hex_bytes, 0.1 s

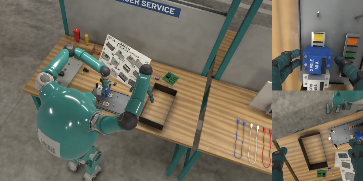R 140 1318 904, 0 100 0, -83 0 55, 126, tips 0 -75 146, 12 74 147, -12 74 147. L -98 1678 1176, 1 100 0, -31 1 -95, 71, tips 0 45 145, 12 -43 146, -12 -43 146. Base. Camera 1737, 6 81 58, 100 -8 0

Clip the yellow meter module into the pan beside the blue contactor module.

8008008008008008000008008008008008008008008008007E97E275E8008008006D1800800800800800800800800800800800800
